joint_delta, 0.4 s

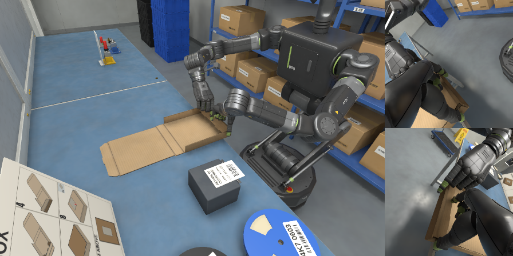R joints 86 28 -70 75 -79 70 136, 574 -51 836, 0 4 -100, 8 100 4, 66, tips 16 -8 124, 14 103 125, 6 44 72, -10 40 64, -22 39 58. L joints 74 18 -45 68 92 -96 -67, 549 59 833, -3 -9 -100, 32 94 -10, 62, tips 15 8 124, 15 -96 125, 6 -44 74, -10 -40 66, -22 -39 59. Torso joints 179. Base. Camera 1010 629 1386, -37 -69 -62, -89 46 2

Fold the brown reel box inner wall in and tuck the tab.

R500496495496496502500496t499502501i501497501m500500500r500500500l500500500 L509496466539440520573494t500499501i500495500m500500500r500500500l500500500 B500500500
